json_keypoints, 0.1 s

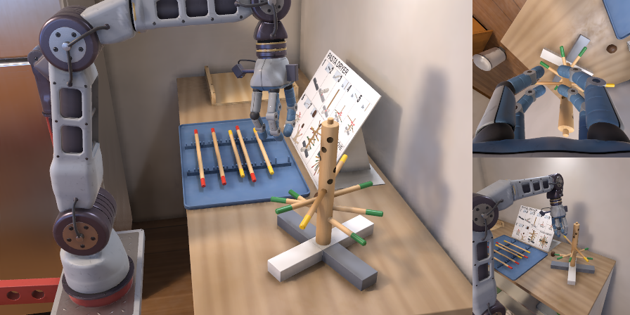R 747 -87 294, 0 -22 -98, 62 77 -17, 19, tips 18 -18 147, 18 18 146, -18 18 147, -18 -18 146. Camera 568 -958 722, 10 87 -48, 99 -13 -4
{"arm": {"points": [746.9, -60.6, 411.4, 734.8, -102.0, 297.7, 759.2, -71.7, 290.9], "thumb": [18.0, -17.9, 146.5], "index": [18.4, 17.6, 146.3], "middle": [-18.4, 18.2, 146.5], "ring": [-18.4, -17.9, 146.2]}}

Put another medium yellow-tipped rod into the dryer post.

{"arm": {"points": [737.3, -46.9, 408.0, 745.7, -91.9, 295.3, 757.9, -54.9, 288.4], "index": [18.4, 17.2, 146.3], "middle": [-18.4, 17.9, 146.6], "ring": [-18.4, -17.3, 146.2]}}
